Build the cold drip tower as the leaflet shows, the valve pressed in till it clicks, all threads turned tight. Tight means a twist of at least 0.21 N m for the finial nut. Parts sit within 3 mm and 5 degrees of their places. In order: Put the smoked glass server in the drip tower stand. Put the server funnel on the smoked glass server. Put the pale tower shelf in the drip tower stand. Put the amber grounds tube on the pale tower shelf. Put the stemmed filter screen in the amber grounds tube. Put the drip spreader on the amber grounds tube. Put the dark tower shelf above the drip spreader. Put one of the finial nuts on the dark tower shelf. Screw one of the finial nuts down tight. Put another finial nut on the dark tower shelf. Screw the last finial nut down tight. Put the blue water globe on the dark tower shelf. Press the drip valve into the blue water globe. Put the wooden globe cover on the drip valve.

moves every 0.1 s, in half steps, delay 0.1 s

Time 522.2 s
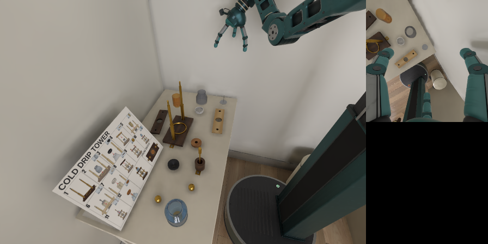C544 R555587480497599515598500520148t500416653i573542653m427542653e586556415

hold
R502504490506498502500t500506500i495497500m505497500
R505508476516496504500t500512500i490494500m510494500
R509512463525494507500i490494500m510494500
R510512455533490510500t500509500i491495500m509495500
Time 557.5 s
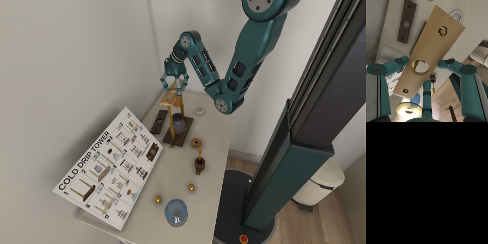C544 R484617421499600501595501469064t500449652i530517651m470517650e536603379

R500510500502500501500
R500510500
R500510500
R500510500
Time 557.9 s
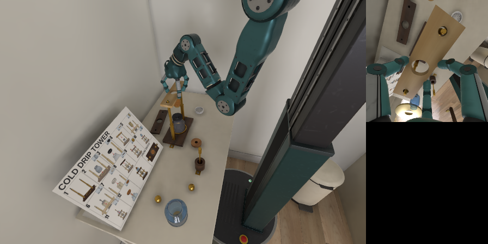C544 R484619421499600502595502469064t500449652i530517651m470517650e537604378

R500512500
R500512500
R500510500
R500510500
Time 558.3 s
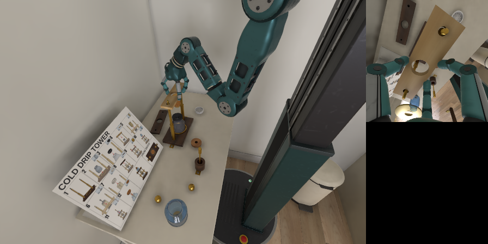C544 R484622421499600502595502469064t500449652i530517651m470517650e538604377

R500510500
R500510500
R502510501
hold
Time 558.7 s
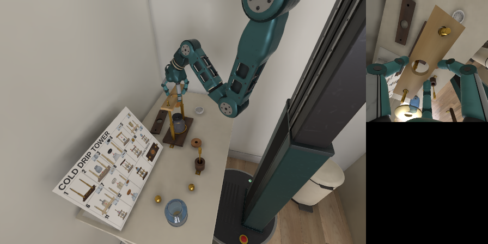C544 R484624421499600502595502469064t500449652i530517651m470517650e540604376

R500502500
hold
hold
R501518498
R501536498
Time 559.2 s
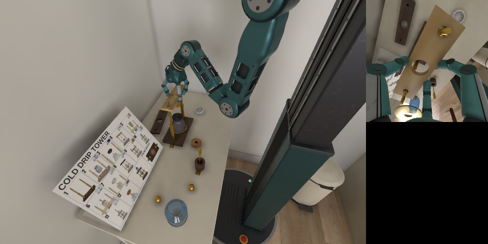C544 R484625421499600502595502469064t500449652i530517651m470517650e540604375

R501552498
R500560500
R500566500
R500566500
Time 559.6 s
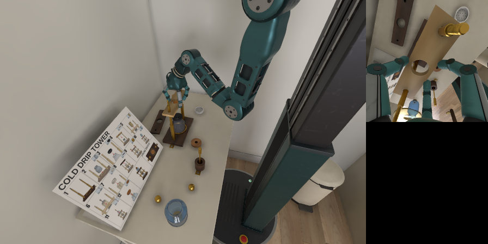C544 R484636421499600502595502469064t500449652i530517651m470517650e544605371

R501558498
R501548498
R501534498
R500524500
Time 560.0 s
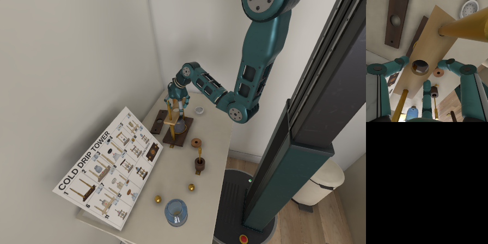C544 R484648420499600501595501469064t500449652i530517651m470517650e547605368

R500516500
R500512500
hold
R500502500
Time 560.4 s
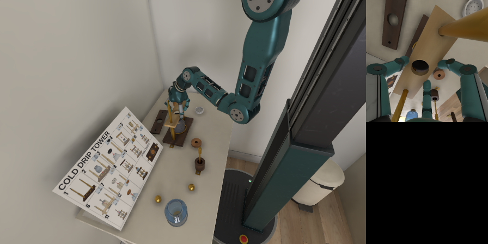C544 R484652420499600502595502469064t500449652i530517651m470517650e547605368

hold
hold
R500502500498498499500t500520497i490494497m509495497
Rt500509499i503502501m497502501
R500502500500500500500t500496500i517510502m483510502
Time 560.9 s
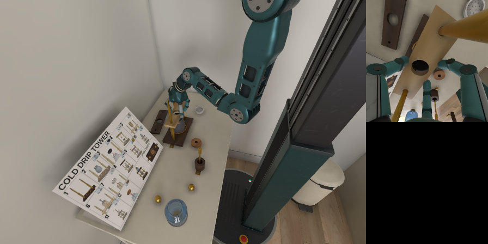C544 R484652420499600501595502470064t500448652i530517651m470517650e547605368

R500498500t500492500i522513502m478513502
R500484500t500490500i523513500m477513500
R499466502502500501500t500503500i499500500m501500500
R502454505501498503500t500510500i495497500m506497500
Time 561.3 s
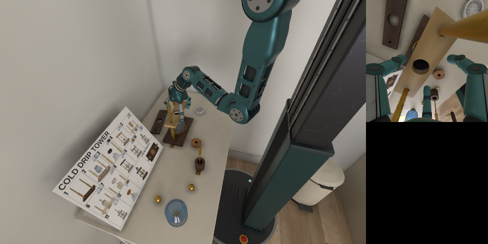C544 R484648421498600502595502469102t500441652i551530652m449530652e547605368

R505446510502494505500t500513500i490494500m511494500
R512436530504488508500t500503500i497498500m503498500
R520432550505482508500t500508499i489493498m511494498
R524440573507482511500t500502500i497498500m502499500
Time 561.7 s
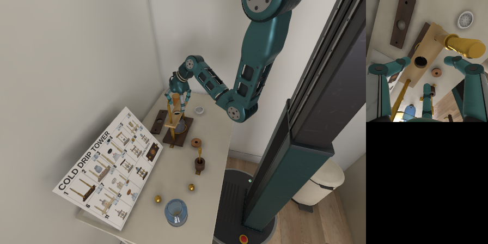C544 R486635426493600504597508477079t500452652i542524652m459524652e544605372

R526452591507482511500t500507499i492495499m509495499
R526470603508488514500t500499501i502501501m498501501
R524486609509498516500t500498500
R516506608509510516500m496502501
